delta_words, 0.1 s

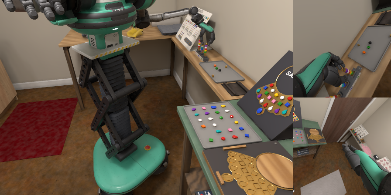R -226 71 418, 0 100 0, 70 0 -72, 30, tips 55 104 74, 27 143 97, 5 153 102, -18 145 97, -40 123 85. L 380 416 1273, 0 100 0, -95 0 31, 25, tips 15 -26 124, 21 -66 126, 4 -67 125, -12 -67 122, -27 -69 110. Base. Camera 1334, -2 55 84, 100 4 0

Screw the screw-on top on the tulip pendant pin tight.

R right 0 close 1t500500500i500500500m500500499r500500500l500500500 L near 2 ccw 20 open 1t500500500i500500500m500500500r500500500l500500500 B500500500
